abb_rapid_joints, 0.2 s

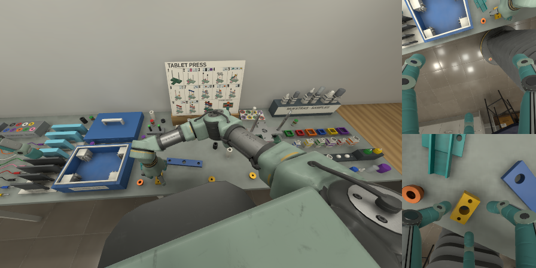R joints 68 -1 -100 87 -140 96 -15, 400 91 39, -1 0 -100, -21 -98 1, 64, tips 0 -40 147, 35 20 147, -35 20 147. L joints 132 66 -96 122 -111 138 -83, 329 331 451, 0 0 -100, 0 -100 0, 142, tips 0 82 147, 71 -41 147, -71 -41 147. Torso joints 470. Base. Camera 98 -21 680, 59 -20 -78, -31 -95 0
T_ROB_R: MoveAbsJ [68.5,-0.6,-100.0,87.3,-140.4,96.0,-15.2], vmax, fine, tool0;
T_ROB_R: g_MoveTo 64.2;
T_ROB_R: Set_thumb [0.0,-40.2,146.8];
T_ROB_R: Set_index [34.6,20.3,146.7];
T_ROB_R: Set_middle [-34.6,20.1,146.5];
T_ROB_L: MoveAbsJ [131.7,66.5,-95.9,122.1,-110.6,138.1,-82.6], vmax, fine, tool0;
T_ROB_L: g_MoveTo 142.1;
T_ROB_L: Set_thumb [0.0,82.0,146.6];
T_ROB_L: Set_index [71.1,-41.1,146.5];
T_ROB_L: Set_middle [-71.1,-41.0,146.5];
Set_torso [470.1];
Set_base [0.0,0.0,0.0];

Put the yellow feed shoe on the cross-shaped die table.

T_ROB_R: MoveAbsJ [66.2,-1.9,-100.9,83.5,-141.1,93.6,-15.8], vmax, fine, tool0;
T_ROB_R: g_MoveTo 64.1;
T_ROB_R: Set_thumb [0.0,-40.4,146.7];
T_ROB_R: Set_index [35.2,20.6,146.5];
T_ROB_R: Set_middle [-35.2,20.4,146.4];
Set_base [0.0,0.1,0.0];
